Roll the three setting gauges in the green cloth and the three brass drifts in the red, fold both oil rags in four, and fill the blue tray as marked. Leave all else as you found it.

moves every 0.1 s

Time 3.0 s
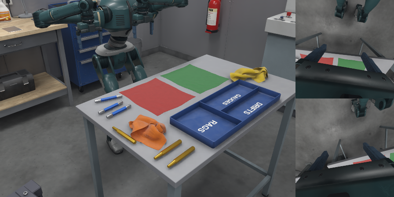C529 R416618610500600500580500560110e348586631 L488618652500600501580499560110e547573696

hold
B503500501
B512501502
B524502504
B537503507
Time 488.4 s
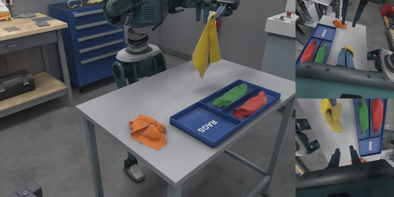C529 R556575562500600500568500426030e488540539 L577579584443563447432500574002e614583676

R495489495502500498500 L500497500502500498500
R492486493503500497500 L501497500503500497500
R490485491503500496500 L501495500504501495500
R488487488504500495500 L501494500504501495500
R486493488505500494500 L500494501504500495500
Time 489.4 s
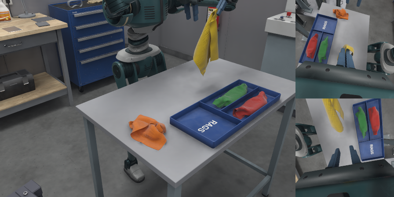C529 R543570550520596518568500426030e466546530 L578574584453578458433500574002e615574669

R482510487507500492500 L501495501504500496500
R482510488507500493500 L501495501504500496500
R483511489507500493500 L501496501504500495500
R484512490507500492500 L501497501504500495500
R486512491507500492500 L501498501504500495500
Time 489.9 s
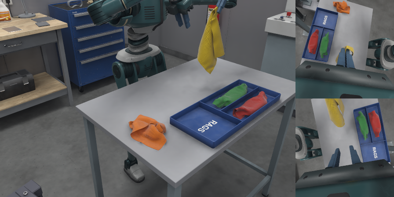C529 R534576544533589530568499426030e449556526 L579572585460584464433500574002e614569665

R488513493507500492500 L501498501504500496500
R490514494508500491500 L500498501504500496500
R491514494508500491500 L500498501503500496500
R491516494509500491500 L500498500503500496500
R491517495509500491500 L500498500503500497500
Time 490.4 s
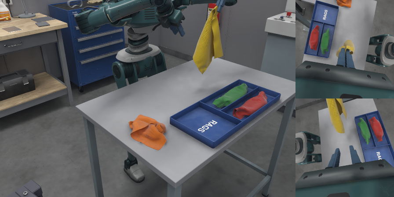C529 R529584541546578543568500426030e436565528 L579571585466589469433500574002e613565662

R492519495509500490500 L500499500503500497500
R492520495508500490500 L500499500503500497500
R493521496508501491500 L500499500503500496500e498489496
R493522497508501491500 L500499499503500496500
R494521498508500491500 L499500500503500497500e499488501
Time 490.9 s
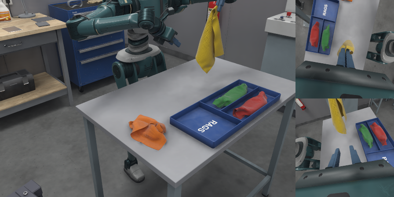C529 R525595539559562553567500426030e424573532 L579570585472592474433500574002e612561659

R496520498507500492500 L500500500503500497500
R497517498506500493500 L500499500
R498514499505500495500 L499500500501500498500
R499510499503500497500 L500500500501500499500
R499506500502500498500 L500500500501500499500
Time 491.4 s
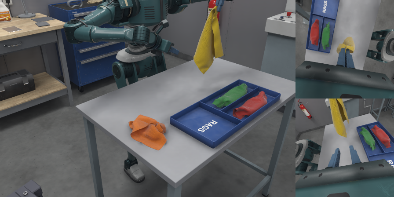C529 R524602538564551558567500426030e420577534 L579570585475594477433500574002e612558659

hold
R500501500
hold
hold
hold
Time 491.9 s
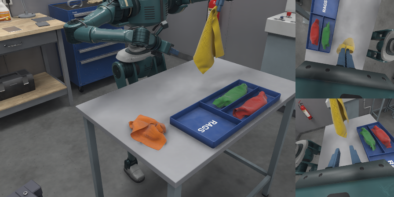C529 R524603538564550558567500426030e420577534 L579570585475594477433500574002e612557658

hold
hold
hold
hold
hold
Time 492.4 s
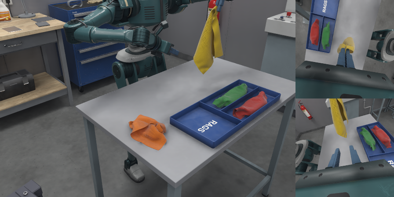C529 R524603539564550558567500426030e420577534 L579570585475594477433500574002e612557658

hold
hold
hold
hold
hold
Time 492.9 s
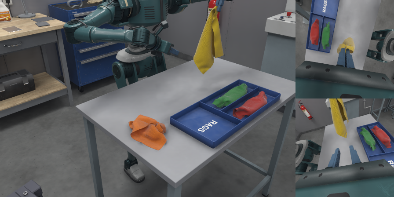C529 R524603539564550558568500426030e420577534 L579570585475594477433500574002e612557658

hold
hold
hold
hold
hold
